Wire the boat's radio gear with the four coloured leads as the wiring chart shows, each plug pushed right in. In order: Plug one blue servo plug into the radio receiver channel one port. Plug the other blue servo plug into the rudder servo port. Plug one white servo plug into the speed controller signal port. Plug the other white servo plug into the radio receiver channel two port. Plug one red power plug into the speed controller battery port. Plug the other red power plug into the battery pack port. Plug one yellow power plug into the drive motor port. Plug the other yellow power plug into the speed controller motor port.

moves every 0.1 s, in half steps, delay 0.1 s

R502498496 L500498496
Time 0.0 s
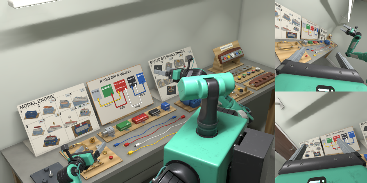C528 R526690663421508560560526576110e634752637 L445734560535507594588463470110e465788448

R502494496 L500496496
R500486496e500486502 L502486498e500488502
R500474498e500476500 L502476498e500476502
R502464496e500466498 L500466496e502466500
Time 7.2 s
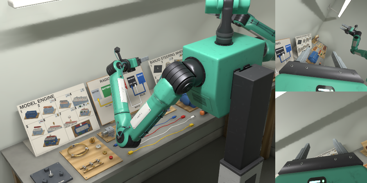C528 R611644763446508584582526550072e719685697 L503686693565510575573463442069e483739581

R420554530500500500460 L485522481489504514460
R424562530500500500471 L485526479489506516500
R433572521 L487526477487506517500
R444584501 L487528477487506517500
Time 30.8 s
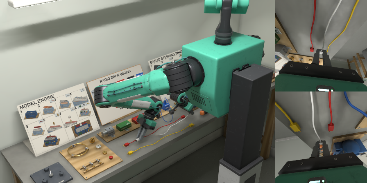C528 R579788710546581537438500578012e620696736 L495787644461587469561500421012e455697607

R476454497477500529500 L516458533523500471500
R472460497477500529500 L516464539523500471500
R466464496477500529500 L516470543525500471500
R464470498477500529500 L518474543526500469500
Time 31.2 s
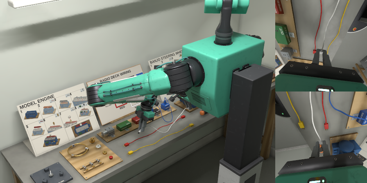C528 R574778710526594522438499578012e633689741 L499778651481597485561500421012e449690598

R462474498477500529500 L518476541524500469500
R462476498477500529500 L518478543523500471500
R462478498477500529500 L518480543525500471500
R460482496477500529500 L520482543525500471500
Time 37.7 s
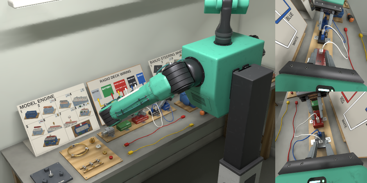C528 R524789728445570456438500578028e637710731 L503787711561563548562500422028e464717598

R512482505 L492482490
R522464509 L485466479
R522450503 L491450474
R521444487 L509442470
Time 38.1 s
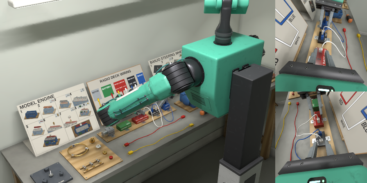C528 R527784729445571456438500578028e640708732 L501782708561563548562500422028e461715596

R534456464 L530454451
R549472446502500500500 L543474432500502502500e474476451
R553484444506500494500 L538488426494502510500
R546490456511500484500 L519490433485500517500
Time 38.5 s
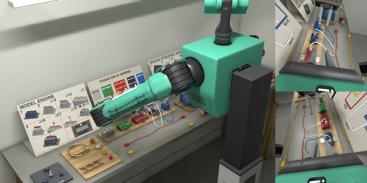C528 R535776721445571457438499578028e650702734 L507775697560564547562500421028e455709586

R537496470517500477500e497454522 L503494440481500523500
R529498481519498473500e481454523 L490498447477500527500
R527496487521498473500 L482498451475500529500
R529494487521500473500 L478496451475500529500
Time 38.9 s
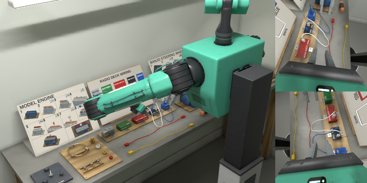C528 R542775715459585467438500578028e652693738 L507774684547580537562500422028e448698583

R533494488523500471500 L474496453477500529500
R533494490523500471496 L472496455477500529496
R530496495523500473500 L470498457475500529500
R530498497521500473500 L470500457475502529500
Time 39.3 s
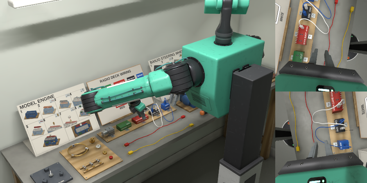C528 R549774714477596482438500578024e647687741 L500773674527594522562500422024e445691585

R530498497521500471500 L470498457475502529500
R532498500523502471500 L470498457474500531500
R530500499523500471500 L470498457477500529500
R530502499523500471500 L470498457477500529500e501480530
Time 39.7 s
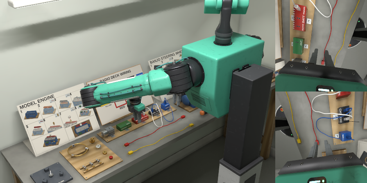C528 R555774714498600499438500579024e640684742 L493773665505600504562500421024e445686589

R528506499523500473500 L472498457475500529500
R526510499523500473500 L472498459474500531500
R524514499521500471500e436504491 L472502459477500529500
R522516497521502471500 L474506459477500529500
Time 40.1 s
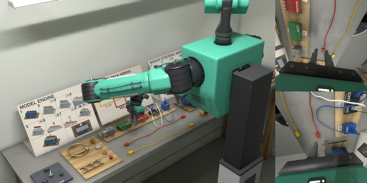C528 R561776714519597515438500578024e629684742 L486773656483598487562500421024e445683594

R518518497523502473500 L476514459475500529500
R514522495523500473500 L480520463475500529500
R510520496521500475500 L483524469477500527500
R508518496519500479500 L487528475481500525500
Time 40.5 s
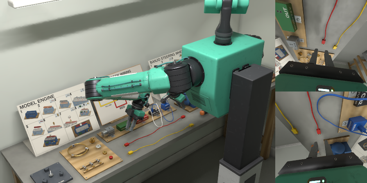C528 R564781713539587530439500579024e615687739 L480777648463588471562500421024e447684601

R506516498515500481500 L493528480483500521500
R506514496513500485500 L497526486485500519500
R506514496511500488500 L499524488489500514500
R504516498506500492500 L498524490
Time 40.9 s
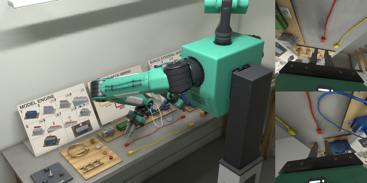C528 R565784713550578539439500579024e606691734 L478783645450577461562500421024e452689609

R502514498 L498520492498500502500
R504510498 L500514494
R504506498
hold
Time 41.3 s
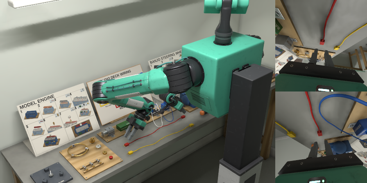C528 R566787713552575540439500579024e603694732 L478787643449576459562499421024e454692610

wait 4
R502498500
hold
R502500500
hold
hold
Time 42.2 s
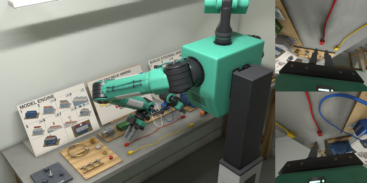C528 R566788713552576540439500579024e603694732 L478787643449576459562500421024e454692610

hold
R504516498500498500500 L500516498
R504532500 L498532498500500502500
R504538500 L498536498
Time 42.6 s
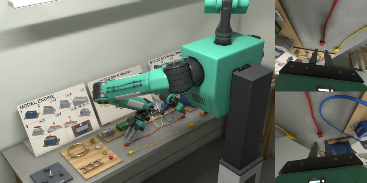C528 R566790713552575541438500578024e603695732 L478790643449576459562500421024e455693610

R500532500 L502532498
R502526498 L502526498
R502516498 L502518498
R502508498 L502508498
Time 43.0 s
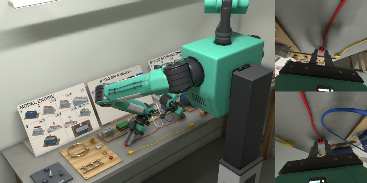C528 R566797713552575541438500578024e602699729 L477796643448575459562500421024e457697611

hold
hold
R502498498500500500476 L500498500502500500476
hold
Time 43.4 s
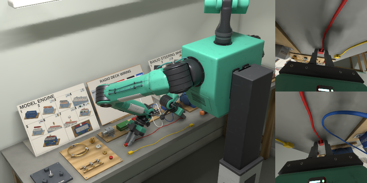C528 R566798713551575541438500578022e602700729 L477797643448575459562500421024e457698612

hold
L502498498
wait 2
R511478486 L513478489
R519456473 L521458477
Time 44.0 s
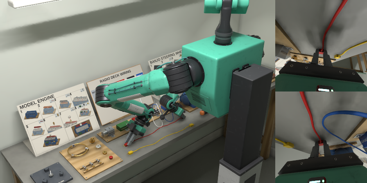C528 R567797713552575541438500578016e602700729 L477797643448576460562500421016e457698611

R522440467494500510500 L523448475508500490500
R520432465485500517500 L521448479515500481500
R514430465479500525500 L519448483521500475500
R504434466477500527500 L519448487523500471500
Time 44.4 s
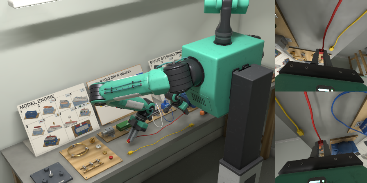C528 R570784705544583535438500578016e609693735 L482786638456583466561501421016e451692604

R486446467475500529500 L518450493521500471500
R468460464475500529500 L520452499521500471500
R454476466477500529500 L519460513523500473500
R445486469476500531500 L521470527523500471500
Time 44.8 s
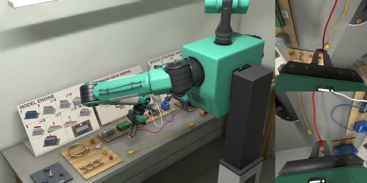C528 R566774698524595519438500578016e621687740 L486775638476595482562500421016e444683588

R443494471474500531500 L518480537523500471500e492484466
R445500475474500531500 L516488541523500473500
R443502475474500531500 L514494543523502471500
R443500477474500531500e520512497 L512500543523502471500
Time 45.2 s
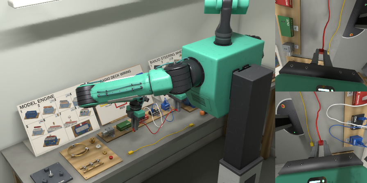C528 R553773693501600501438500578016e626689740 L490772646497600498562500421016e441680580

R443500477474500531500 L510502543525500471500
R443502479476500531500 L510502541523500471500
R443502481476500531500 L508502540523500471500
R443502483474500531500 L506502542523500471500
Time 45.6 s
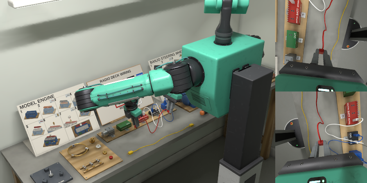C528 R540773688479596483438500578016e630692739 L492772655519597515561500421016e441681573

R443502485474500531500 L504504542523500471500
R443502487476500531500 L500504542523500473500
R442502489474500531500 L496502542523500473500
R442504493474500531500 L490502542523500471500
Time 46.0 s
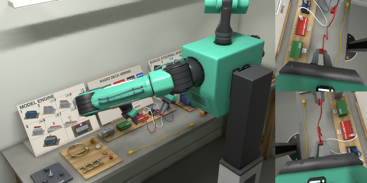C528 R527774685459585467438500578016e632698737 L492773665539587530561500421016e442685570

R440504503474500531500 L484502541525500471500
R439504517477500529500 L480502541523500473500
R432504535485500519500 L472500545519498479500
R429506551496500510500 L464498550513498485500
